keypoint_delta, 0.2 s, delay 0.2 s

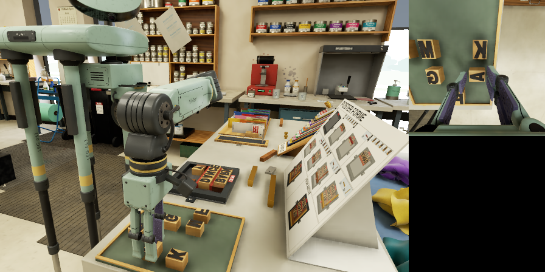R -94 330 399, 0 100 0, -31 -1 -95, 41. Base. Camera 365, 0 29 96, 100 -2 0

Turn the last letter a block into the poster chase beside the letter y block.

R500499500496500486505500514 B500500500
